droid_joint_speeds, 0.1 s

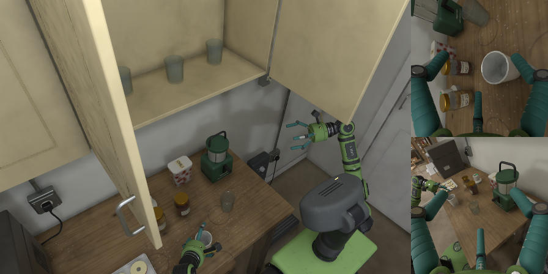R joints 22 54 29 105 -63 86 -51, 445 -318 360, 50 84 -21, 85 -43 31, 102. L joints -7 26 20 139 -105 84 -59, 398 180 131, 52 -68 -51, -84 -32 -43, 102. Torso joints 781. Camera -23 464 1166, 59 -42 -69, -58 -81 0

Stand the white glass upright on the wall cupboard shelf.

[0.00, 0.00, 0.00, 0.00, 0.00, 0.00, 0.00, 0.00, 0.00, -0.17, -0.39, -0.26, -0.36, -0.24, -0.23, 0.00, 0.000]
